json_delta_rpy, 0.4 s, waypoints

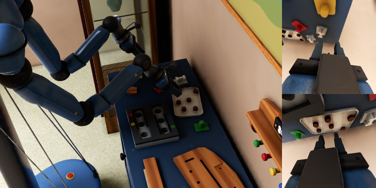R 666 -17 83, 63 -7 -78, 11 99 0, 32. L 568 264 107, 57 -10 -82, 17 98 0, 37. Base. Camera 336 -1272 1198, 10 75 -65, 98 -20 -8

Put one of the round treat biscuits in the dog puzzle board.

{"right": {"position": {"x": 6.6, "y": 2.7, "z": -53.9}, "rotation": {"roll": 0.0, "pitch": 0.0, "yaw": -1.2}}, "left": {"position": {"x": -0.2, "y": 0.3, "z": -1.2}, "rotation": {"roll": 0.0, "pitch": 0.1, "yaw": 0.0}}}
